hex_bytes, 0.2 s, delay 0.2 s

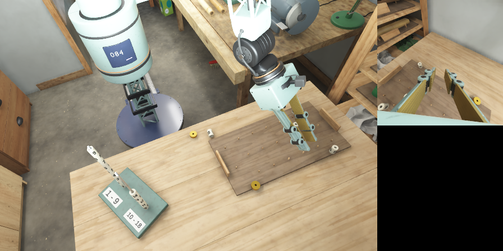R 293 667 389, 48 75 -46, -68 -1 -73, 32. Camera 805, -10 81 58, 99 12 0

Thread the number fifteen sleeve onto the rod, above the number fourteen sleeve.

8C067295A86C7FE78ED1B
